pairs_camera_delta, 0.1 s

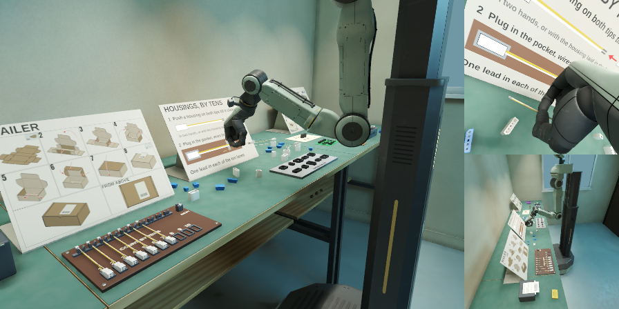R 18 -25 1138, 11 98 19, -54 -10 84, 0, tips 22 48 128, 25 63 130, 8 53 81, -13 50 73. Base. Camera 1157, -2 -96 -26

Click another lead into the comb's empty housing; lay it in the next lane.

position x=-15 y=+19 z=-38 rotation rx=-0.4 ry=+1.9 rz=+0.6 thumb thumb_x=+0 thumb_y=+2 thumb_z=-1 index index_x=+0 index_y=-3 index_z=-1 middle middle_x=+0 middle_y=-1 middle_z=+1 ring ring_x=+0 ring_y=+0 ring_z=+0 | base forward=+0 left=+0 turn_left=+0.0
